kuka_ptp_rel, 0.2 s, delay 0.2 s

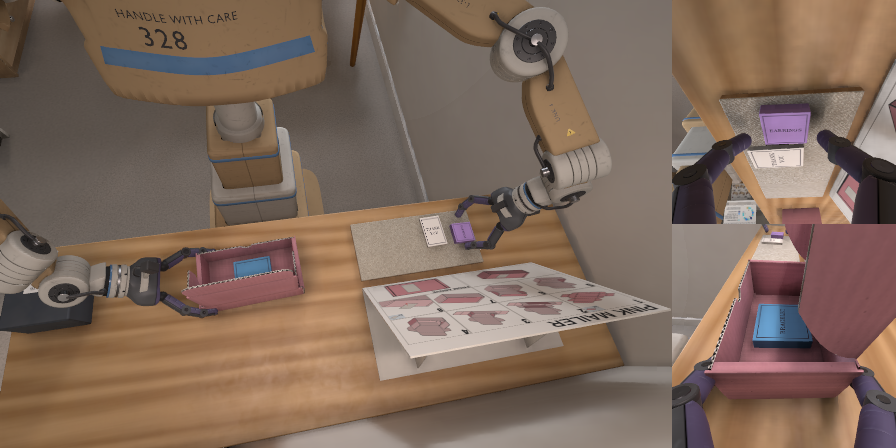R joints 61 34 -90 71 -32 30 127, 426 -83 41, 1 85 -53, 100 0 1, 111, tips 0 -64 147, 0 63 148. L joints 85 51 -128 42 -58 51 -92, 386 507 38, -1 -40 -92, 100 -2 -1, 65, tips 0 41 146, 0 -40 147. Torso joints 564. Base. Camera 618 104 754, -37 13 -92, 16 98 7

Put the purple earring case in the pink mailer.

R: GRIP(95.7)
L: PTP_REL {A1 -0.28, A2 -0.13, A3 0.01, A4 -0.22, A5 0.25, A6 0.10, A7 0.09}
L: GRIP(61.0)
L: SET_thumb({thumb_x 0.0, thumb_y 6.6, thumb_z 1.3})
L: SET_index({index_x 0.0, index_y -14.5, index_z 2.8})
